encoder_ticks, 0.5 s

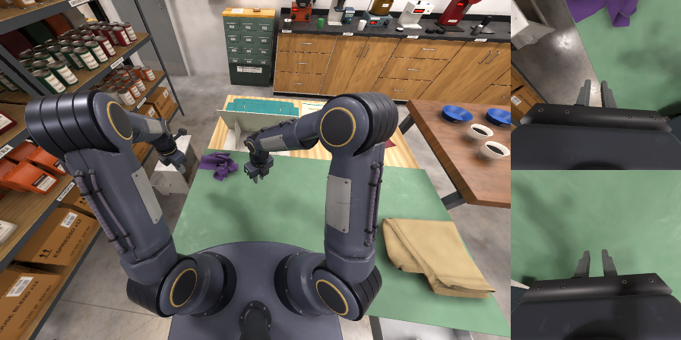R joints -32 46 -6 99 -18 46 5, 437 -13 964, 0 0 -100, 59 -81 0, 22. L joints -14 34 -37 96 0 49 -51, 471 326 987, -1 0 -100, -55 -83 0, 19. Torso joints 587. Base. Head 0 55. Camera 45 1 1590, 57 0 -82, 0 -100 0
1685,2567,1976,3176,1839,2574,2107,22,1891,2439,1630,3143,2053,2608,1471,19,587,0,0,2048,2048,2674

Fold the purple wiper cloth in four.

1695,2638,2031,3086,1799,2607,1967,19,1976,2458,1704,3070,2021,2635,1258,22,587,0,0,2048,2048,2674
